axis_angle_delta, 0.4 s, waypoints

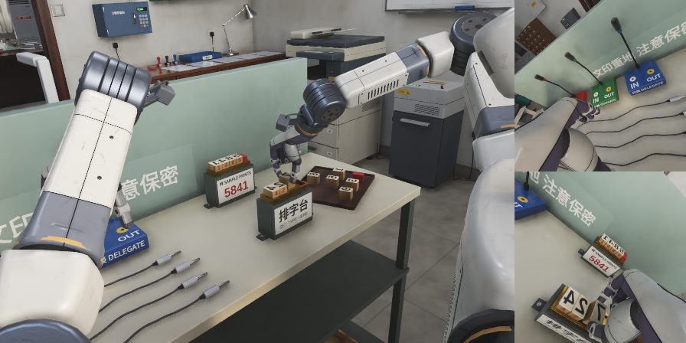R 529 -333 898, 0 0 -100, 94 -34 0, 17, tips 15 24 124, 15 67 125, 7 45 62, -10 42 56, -22 42 51. L 618 126 1012, 0 0 -100, -100 0 0, 96, tips 15 12 123, 21 -106 124, 4 -106 125, -13 -107 122, -28 -104 102. Camera 137 462 1295, 47 -79 -40, -87 -49 -5

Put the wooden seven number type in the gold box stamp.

right position: 0.2 0.2 -1.1; rotation: -0.03 0.00 1.00 0.3; gripper: 0.2; thumb: 0.2 2.1 -0.5; index: 0.3 -2.0 -0.6; middle: 0.0 -0.1 0.1; ring: 0.0 0.0 0.0; little: 0.0 0.0 0.0
left position: 0.0 0.0 0.0
